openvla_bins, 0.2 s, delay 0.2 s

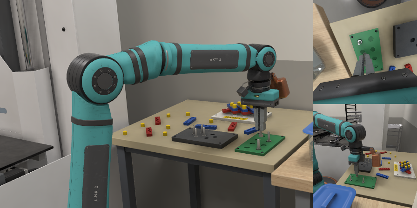R 335 72 1511, 8 96 25, -80 -9 59, 6. Camera 549, -8 -96 -25

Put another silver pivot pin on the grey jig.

97 126 145 128 128 128 0
